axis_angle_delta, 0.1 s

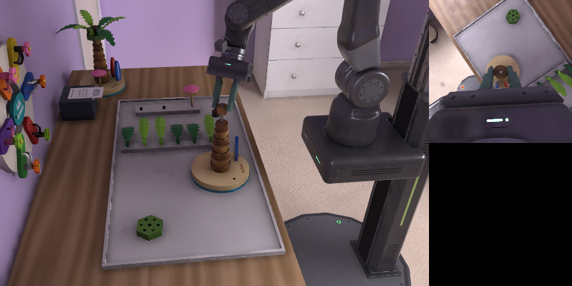R 465 64 236, 24 43 -87, 87 -50 -1, 30. Base. Camera 625 1091 838, -11 -81 -57, -99 12 2

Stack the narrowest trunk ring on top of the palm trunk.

position: 0.1 0.0 -2.3; rotation: 0.63 0.63 -0.46 0.1; gripper: 0.0
base: 0.0 0.0 0.0
